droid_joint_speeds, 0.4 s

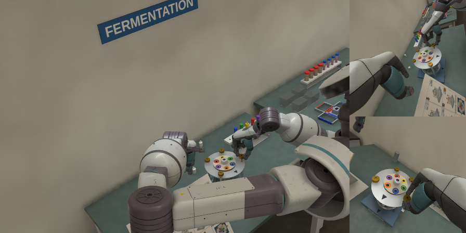R joints 40 29 -39 128 25 -94 45, 560 -40 231, -3 11 -99, 98 18 -1, 10, tips 22 37 153, 23 80 155, 9 56 79. L joints 126 69 -123 121 90 -40 2, 582 247 328, -1 0 -100, -67 74 1, 18, tips 21 -31 153, 23 -85 155, 9 -54 93. Torso joints 543. Base. Camera -386 929 1378, 70 -46 -55, -61 -78 -12

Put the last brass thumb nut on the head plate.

[-0.02, 0.00, -0.01, -0.03, 0.00, 0.02, 0.00, 1.00, 0.000, 0.000, 0.000, 0.000, 0.000, 0.000, 0.000, 0.000, 0.000, 0.00, 0.00, 0.00, 0.00, 0.00, 0.00, 0.00, 0.85, 0.000, 0.000, 0.000, 0.000, 0.000, 0.000, 0.000, 0.000, 0.000, 0.000, 0.000, 0.000, 0.000]
